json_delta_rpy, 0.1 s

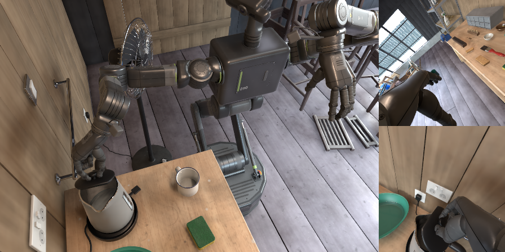R 356 -672 276, 36 -5 -93, 10 -99 9, 6, tips 16 32 123, 15 62 125, 6 44 68, -10 41 60, -21 40 54. L 436 -20 442, 0 0 -100, -100 0 0, 96, tips 15 12 123, 21 -106 124, 4 -106 125, -13 -107 122, -28 -104 102. Camera 836 -526 982, -62 19 -76, 32 95 -1

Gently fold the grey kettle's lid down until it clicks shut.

{"right": {"position": {"x": 4.5, "y": -0.1, "z": -6.6}, "rotation": {"roll": 0.7, "pitch": 1.4, "yaw": 0.3}, "grip": 0.04}}
